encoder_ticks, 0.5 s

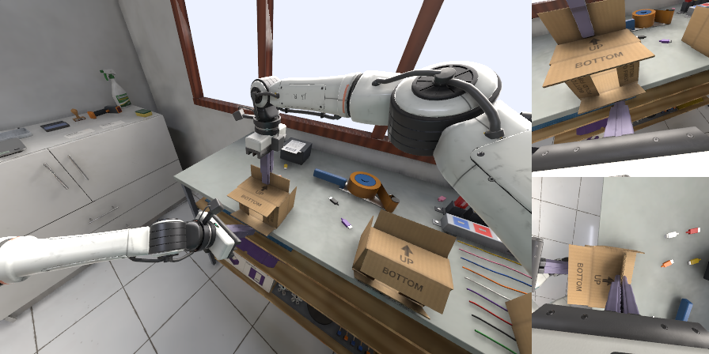R joints 108 2 -120 47 -57 82 -11, 597 -67 123, 1 -1 -100, 75 -66 1, 2. L joints 75 41 -101 113 -142 33 44, 494 -3 6, 46 -61 -65, -80 -60 0, 0. Torso joints 316. Base. Head -7 38. Camera 155 -10 478, 78 -9 -61, -12 -99 0
3281,2074,684,2587,1394,2984,1925,2,2906,2514,895,3339,430,2422,2554,0,316,0,0,2048,1970,2479

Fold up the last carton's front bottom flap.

3274,2078,683,2595,1396,2979,1923,0,2982,2460,902,3290,541,2433,2518,1,316,0,0,2048,1970,2479
